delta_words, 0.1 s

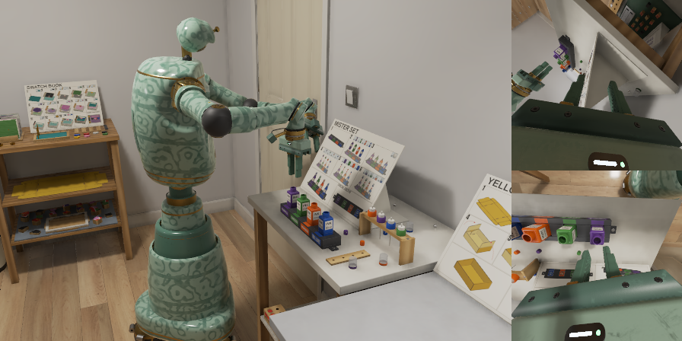R 118 539 1503, 1 100 0, -60 1 80, 24. L 213 551 1839, 2 60 -80, 79 48 38, 43. Base. Camera 691, -1 33 94, 100 3 0

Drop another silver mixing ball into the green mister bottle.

R right 0 tipaway 0 L right 13 near 32 tipnear 4 B500500500
